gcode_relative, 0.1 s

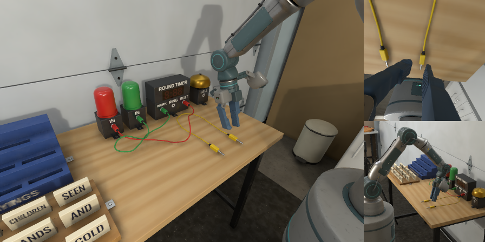R 460 149 69, -30 -18 -94, 24 -96 11, 29. Base. Camera -51 550 471, 79 -28 -55, -31 -95 4

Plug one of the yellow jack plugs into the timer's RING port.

G91 G1 X-0.1 Y-0.9 Z-1.5
